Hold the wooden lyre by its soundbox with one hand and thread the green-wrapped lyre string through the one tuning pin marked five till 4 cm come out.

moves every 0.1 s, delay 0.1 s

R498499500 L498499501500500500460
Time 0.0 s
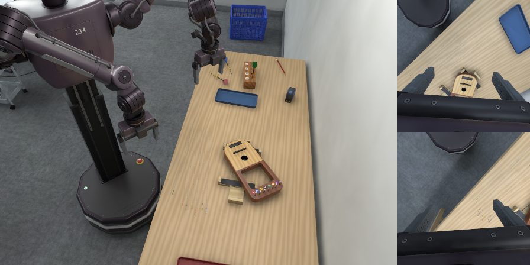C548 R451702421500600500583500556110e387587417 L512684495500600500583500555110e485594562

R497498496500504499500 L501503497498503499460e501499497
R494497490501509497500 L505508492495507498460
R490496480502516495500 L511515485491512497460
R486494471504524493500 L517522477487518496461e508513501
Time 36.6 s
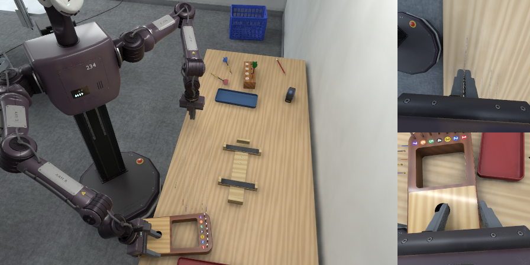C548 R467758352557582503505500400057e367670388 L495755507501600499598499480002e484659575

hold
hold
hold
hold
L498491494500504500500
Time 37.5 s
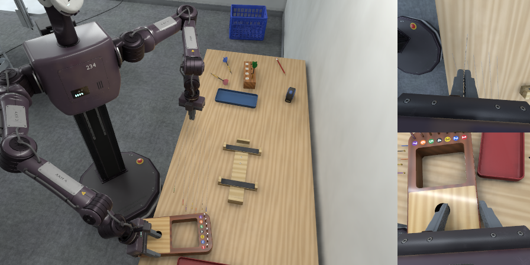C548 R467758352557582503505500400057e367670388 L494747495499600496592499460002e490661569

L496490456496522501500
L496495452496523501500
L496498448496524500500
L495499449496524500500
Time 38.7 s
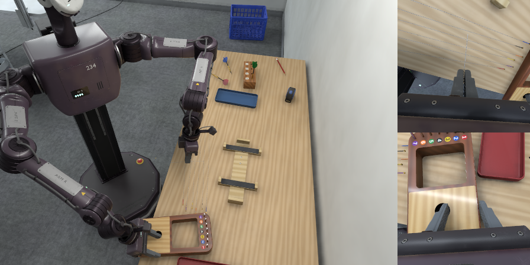C548 R467758352557582503505500400057e367670388 L490744429488598482507483402002e508665514

L496498448492523497500e494501456
L495498447492524497500e491498454
L496499448492524496500
L497499451493522496500
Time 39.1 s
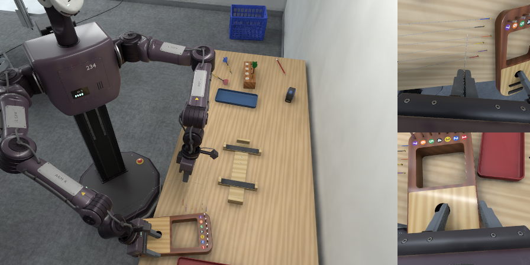C548 R467758352557582503505500400057e367670388 L489744405484596476471472408002e504664495

L497501457494519497500
L498505464494516498500
L500510470495513498500
L502512479496509498500
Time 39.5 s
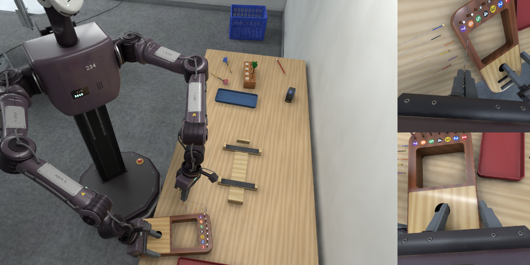C548 R467758352557582503505500400057e367670388 L489746388481594473448467421002e497665480

L503513486497505499500
L504514492499502499500
L505514496
L504509498
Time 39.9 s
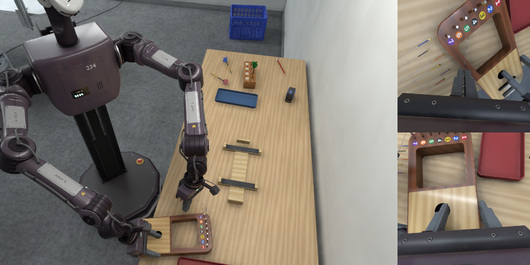C548 R467758352557582503505500400057e367669388 L491753383481594472444466425002e493668475

L503503498
hold
hold
hold
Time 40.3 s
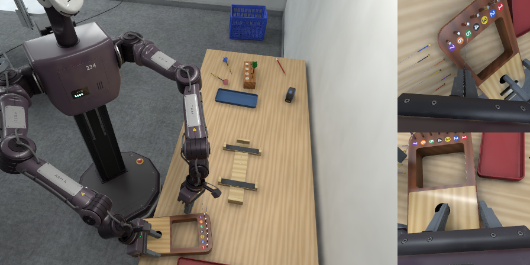C548 R467758352557582503505500400057e367670388 L492754382481594472444466424002e492668474

hold
hold
L499499502
hold
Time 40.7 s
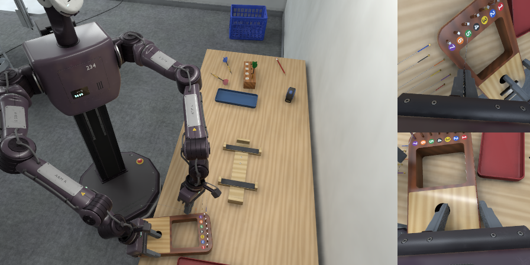C548 R467758352557582503505500400057e367670388 L492754383481594472444466424002e492668474

L500499502
hold
hold
hold
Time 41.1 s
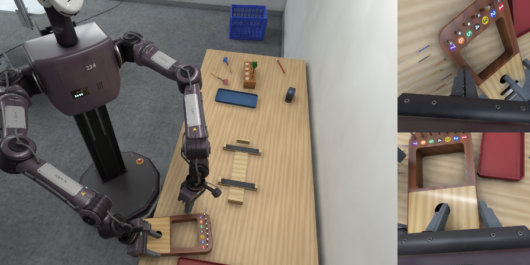C548 R467758352557582503505500400057e367670388 L492754383481594472444466424002e492668474

hold
hold
hold
hold
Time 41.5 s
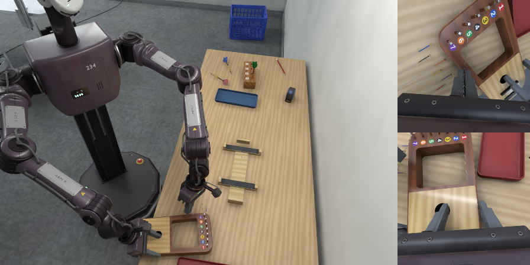C548 R467758352557582503505500400057e367670388 L492754383481594472444466424002e492668474

hold
hold
hold
hold
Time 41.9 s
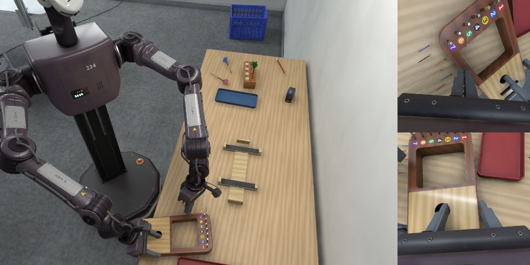C548 R467758352557582503505500400057e367670388 L492754383481594472444466424002e492668474

hold
hold
hold
hold
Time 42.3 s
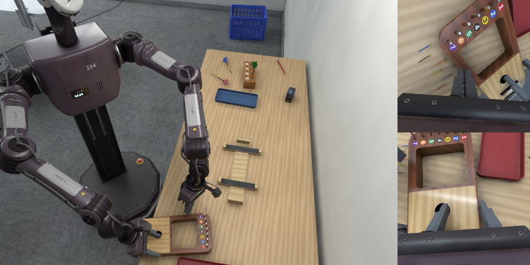C548 R467758352557582503505500400057e367670388 L492754383481594472444466424002e492668474

hold
hold
hold
hold
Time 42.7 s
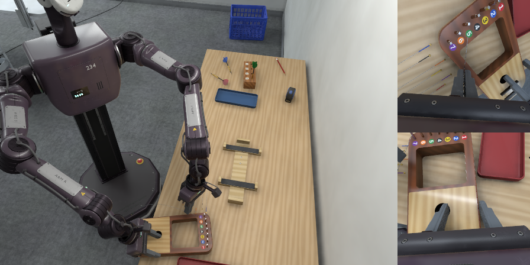C548 R467758352557582503505500400057e367670388 L492754383481594472444466424002e492668474

hold
hold
hold
hold
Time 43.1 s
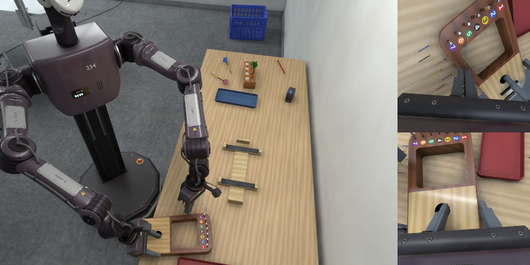C548 R467758352557582503505500400057e367670388 L492754383481594472444466424002e492668474

hold
hold
hold
hold
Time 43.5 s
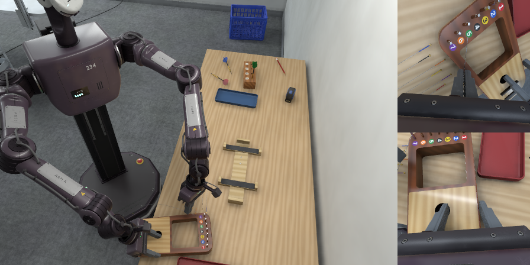C548 R467758352557582503505500400057e367670388 L492754383481594472444466424002e492668474

hold
L502497504
L506494507501498500500
L513494512503494500500
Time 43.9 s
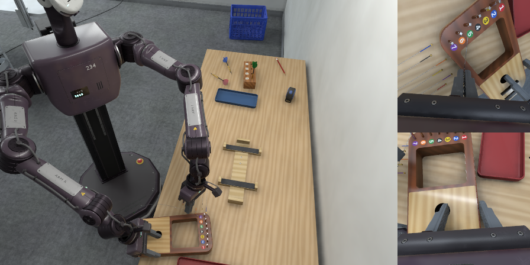C548 R467758352557582503505500400057e367670388 L493753384481594473445467423002e493668475

L519495516505489499500
L523497519506486498500
L524499519507485498500
L525500519508484498500
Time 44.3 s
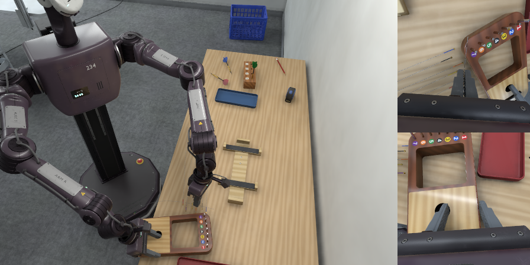C548 R467758352557582503505500400057e367670388 L503751391488597478460475412002e495666478

L524500519508484498500
L524500520508484497500
L524500520508484497500
L523500519507484498500
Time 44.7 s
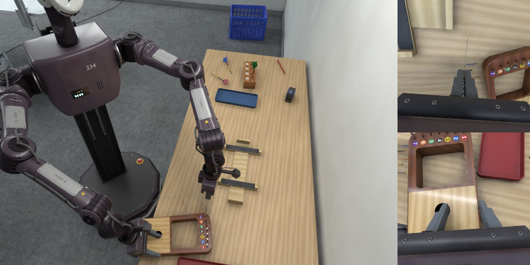C548 R467758352557582503505500400057e367670388 L514752399496599488483487402002e494666477

L522500518507485498500
L520501517506487498500
L518502515506488498500e486501483
L514505513505491498500e486502484
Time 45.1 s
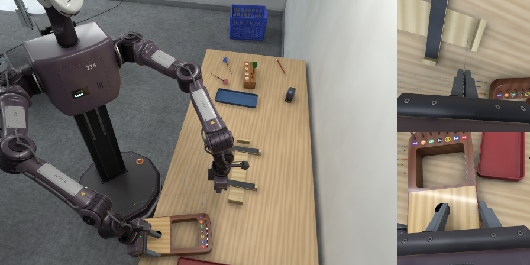C548 R467758352557582503505500400057e367670388 L524753406499600497504497400002e492666473

L508505508502494498500e490505489
L502510506501497499500e492508491
L500513505e492509492
L499512503e492511491
